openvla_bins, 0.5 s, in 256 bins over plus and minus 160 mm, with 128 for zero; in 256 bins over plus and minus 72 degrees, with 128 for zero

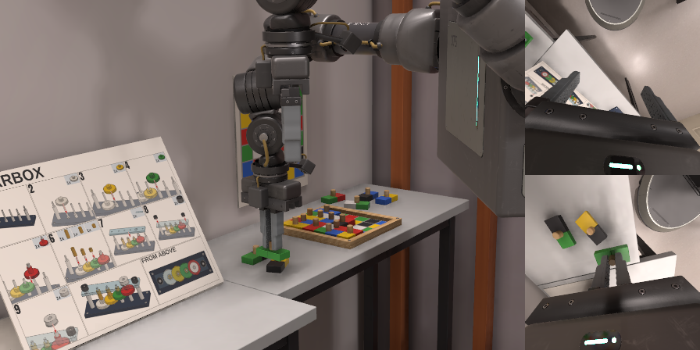R 19 126 1482, 3 97 23, 74 13 -66, 12. L 39 -43 1074, 3 97 23, 0 23 -97, 110. Base. Camera 539, -3 -97 -23

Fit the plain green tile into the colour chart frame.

164 100 217 128 127 128 0 128 128 128 128 128 128 255 128 128 128
